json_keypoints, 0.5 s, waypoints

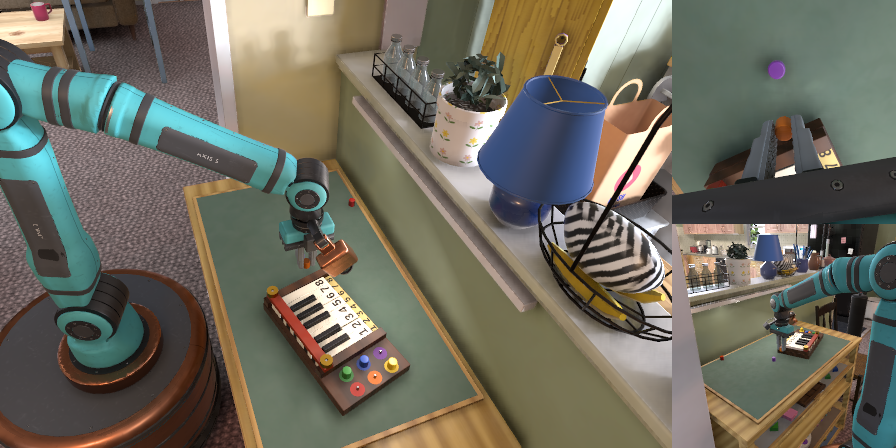R 556 179 61, 0 0 -100, 77 64 0, 17. Camera 805 -502 863, -19 70 -68, 95 31 5
{"arm": {"points": [556.7, 178.4, 181.1, 542.0, 166.9, 61.1, 570.2, 190.2, 61.0]}}

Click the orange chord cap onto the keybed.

{"arm": {"points": [699.8, 41.4, 223.2, 691.5, 35.1, 103.2, 706.9, 47.9, 103.2]}}
